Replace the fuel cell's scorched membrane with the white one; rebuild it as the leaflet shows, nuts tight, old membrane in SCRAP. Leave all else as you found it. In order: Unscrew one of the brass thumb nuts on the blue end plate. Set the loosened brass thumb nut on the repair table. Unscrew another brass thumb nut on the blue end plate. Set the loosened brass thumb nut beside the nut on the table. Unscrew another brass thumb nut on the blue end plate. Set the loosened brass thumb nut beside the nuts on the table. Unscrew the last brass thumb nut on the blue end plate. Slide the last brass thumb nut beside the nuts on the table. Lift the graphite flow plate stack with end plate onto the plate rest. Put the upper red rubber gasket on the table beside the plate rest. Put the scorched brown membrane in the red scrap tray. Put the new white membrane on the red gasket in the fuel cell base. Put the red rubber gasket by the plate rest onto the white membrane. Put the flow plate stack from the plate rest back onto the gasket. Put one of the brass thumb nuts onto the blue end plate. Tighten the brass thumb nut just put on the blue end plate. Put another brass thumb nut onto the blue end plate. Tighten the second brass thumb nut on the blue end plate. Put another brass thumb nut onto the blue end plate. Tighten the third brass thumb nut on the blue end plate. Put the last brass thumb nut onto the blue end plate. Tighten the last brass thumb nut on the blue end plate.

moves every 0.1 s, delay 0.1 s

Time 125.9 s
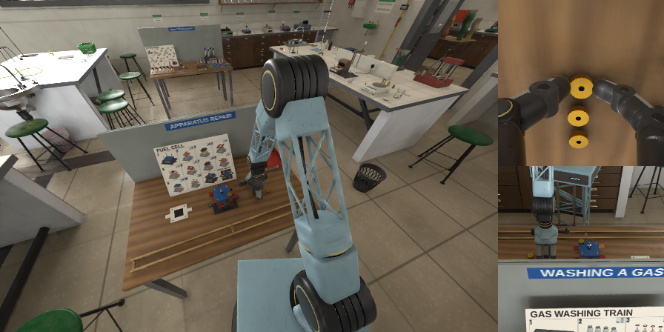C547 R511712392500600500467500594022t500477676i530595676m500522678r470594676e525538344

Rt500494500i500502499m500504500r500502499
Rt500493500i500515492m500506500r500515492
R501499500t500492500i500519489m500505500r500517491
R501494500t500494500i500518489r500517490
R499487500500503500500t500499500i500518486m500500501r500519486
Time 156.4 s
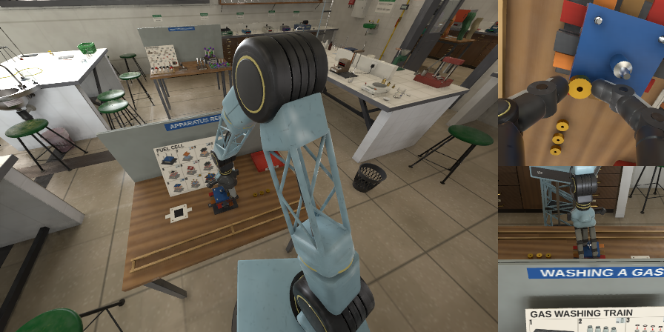C547 R475689378500600500447500585022t500475676i530608670m500521678r470615665e513526322

R500500500500547501500t500497500i500501499m500502500
R500500500500554501500t500497500m500502500
R501500499500555500500t500498500e477502484
R501500499500554500500i500512492m500503500r500505497
R500500500500554500500i500510493r500507495
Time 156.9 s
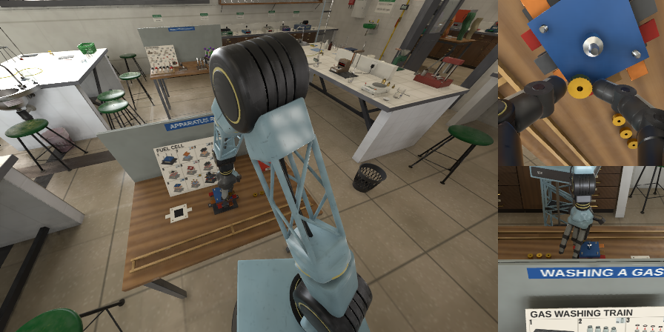C547 R476689378500600500532500595027t500472675i530604673m500523677r470615664e505526316

R501500500500554500500t500500501i500516488m500503501r500507494
R500500500500553500500t500501501i500515488m500498501r500505496
R500500500500552500500t500503501m500496501
R501500500500545500500t500505500m500495500
R501500500500525500500t500505500m500496500
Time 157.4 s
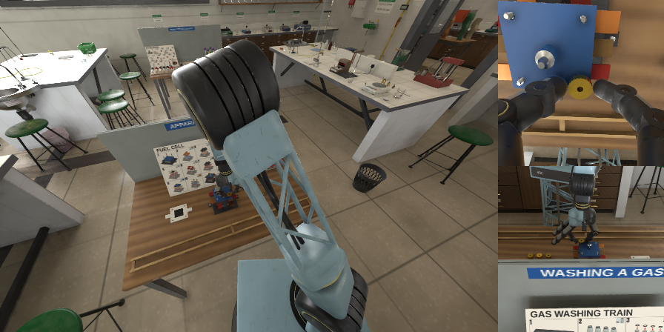C547 R476689378500600500597500526026t500473676i530623659m500522678r470622660e494528309

R500500500500500500500t500502500i500501499m500496499
R500500500500474500500t500505498i500498502m500491497r500499500
R500499500500456500500t500508497i500494505m500486495r500496504
R500499500501449500500t500509496i500492507m500485494r500492506
R500500500501448500500t500509497i500492507r500492506
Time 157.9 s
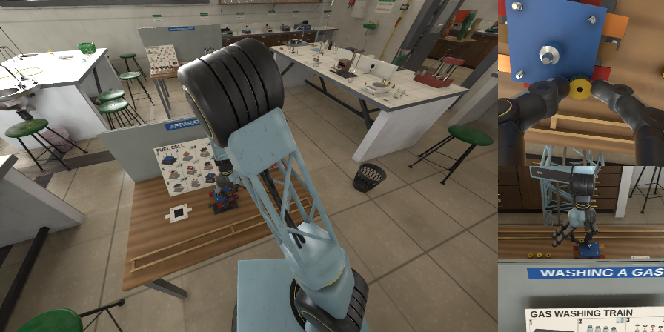C547 R476689378500600500589500545020t500476676i530623659m500519678r470619662e495528310

R500500500500447500500i500492506m500485495r500492506
R500499500500447500500i500492506r500492505
R500499500500447500500i500493505r500493505
R500499500500446500500t500507498m500489496r500497502
R500500500500446500500t500502500i500501499m500496499r500502499
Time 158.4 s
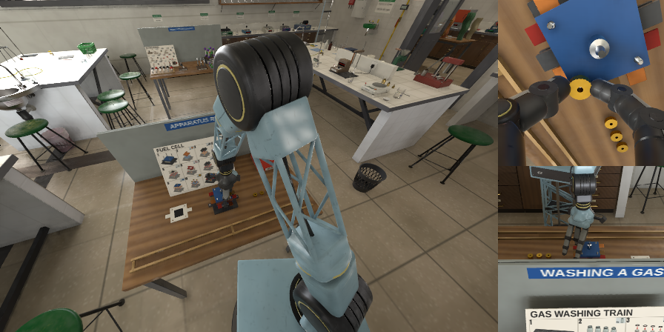C547 R475689378500600500501500600019t500477675i530610669m500519678r470607670e506526317

R500500500500450500500t500499500i500504497m500501500r500504497
R500500500500470500500
R500500500500493500500t500499499m500501499
R500500500500518500500
R500499500500536500500t500497500m500503500
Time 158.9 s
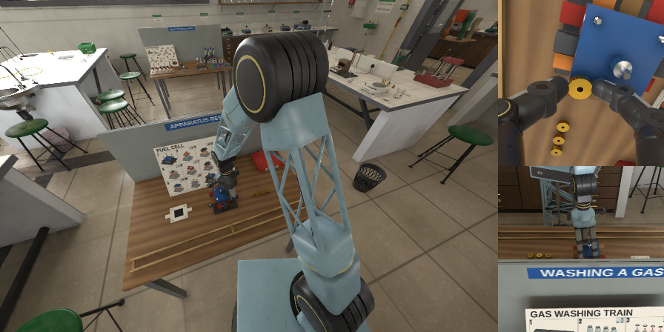C547 R475689378500600500450500586023t500475675i530613667m500521678r470611668e513526322

R500499500499544500500t500496500m500504500
R501500500499545500500m500503500e481501488
R501501500500545500500t500498500i500505496m500503500r500506496
R500500499501542500500t500500501i500508493r500509493
R500500500500526500500i500509493r500510492
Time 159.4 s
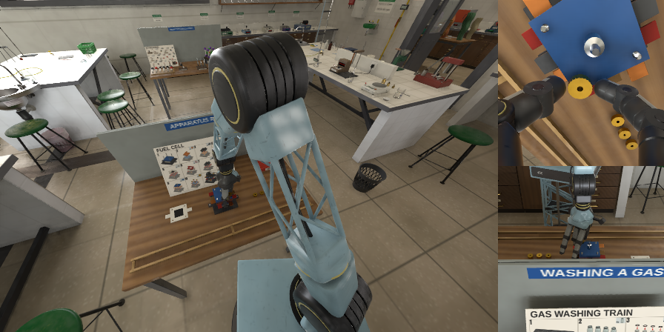C547 R476689378500600500528500596030t500471675i530615665m500525678r470614666e505526316

R501500500500509500500i500507494
Ri500505496
Rr500505496
Ri500503497r500505496
Rt500504500i500502498m500497500r500505495
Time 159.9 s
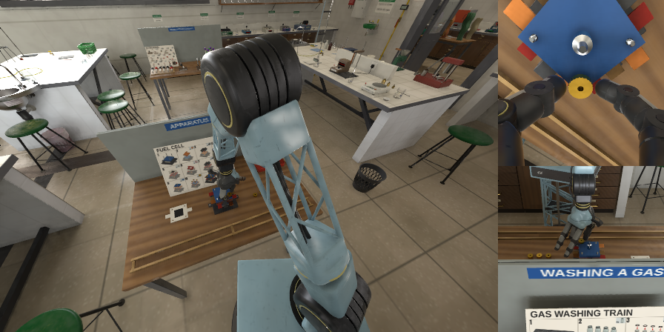C547 R476689378500600500543500590030t500472676i530623659m500526678r470620662e502527315

R500500500t500506500m500495500
hold
Rt500502500m500499500
Rt500504499i500501499m500496499r500504497
Rt500507497i500498501m500491496r500501499
Rt500510496i500494505m500486495r500496503
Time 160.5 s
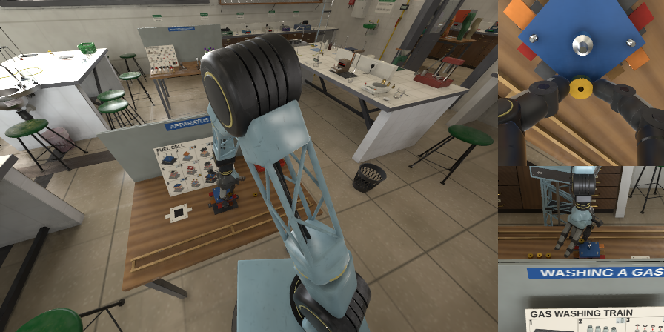C547 R476689378500600500542500591022t500476676i530622659m500522678r470620661e502527315

Ri500492506r500492506
R500499500t500510497i500493505m500487496r500492506
R500498500t500509497i500495503r500492506
R500497501i500499501r500492505
R500496501r500492505
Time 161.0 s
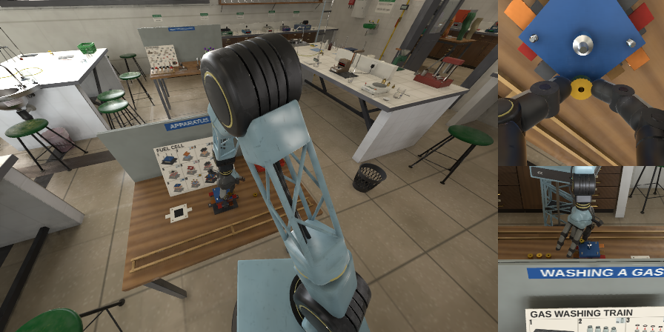C547 R475689378500600500542500591019t500478675i530607671m500520677r470613666e502526314

R500494500i500503498r500492505
R501492500r500492505
R501493500r500492504
hold
hold
